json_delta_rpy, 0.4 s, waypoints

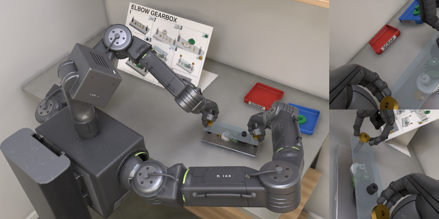R 516 -257 921, -2 -1 -100, 46 89 -2, 28, tips 13 19 104, 21 60 105, 5 59 105, -8 34 48, -18 34 44. L 474 -89 922, -1 0 -100, -100 -4 1, 26, tips 13 -19 104, 20 -57 105, 5 -58 104, -8 -36 47, -18 -35 43. Base. Camera -303 -671 1909, 51 52 -69, 66 -75 -8

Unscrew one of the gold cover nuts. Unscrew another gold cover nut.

{"right": {"position": {"x": -0.3, "y": 0.9, "z": 1.2}, "rotation": {"roll": 0.4, "pitch": -0.5, "yaw": -52.0}, "grip": 0.35, "thumb": {"thumb_x": -1.0, "thumb_y": 0.0, "thumb_z": 0.0}, "index": {"index_x": -1.0, "index_y": -0.9, "index_z": 0.0}, "middle": {"middle_x": 0.0, "middle_y": 0.7, "middle_z": 0.0}, "ring": {"ring_x": 0.0, "ring_y": 0.5, "ring_z": 4.2}, "little": {"little_x": 1.1, "little_y": -1.7, "little_z": 3.8}}, "left": {"position": {"x": -1.5, "y": -0.1, "z": -0.1}, "rotation": {"roll": -0.2, "pitch": 0.2, "yaw": -52.2}, "grip": 0.35, "thumb": {"thumb_x": 0.0, "thumb_y": -0.1, "thumb_z": 0.1}, "index": {"index_x": 0.0, "index_y": -1.3, "index_z": 1.0}, "middle": {"middle_x": 0.0, "middle_y": -1.0, "middle_z": 1.1}, "ring": {"ring_x": -0.7, "ring_y": 1.4, "ring_z": 6.7}, "little": {"little_x": 0.4, "little_y": 2.0, "little_z": 4.3}}, "base": {"forward": 0.1, "left": 0.0, "turn_left": 0.0}}
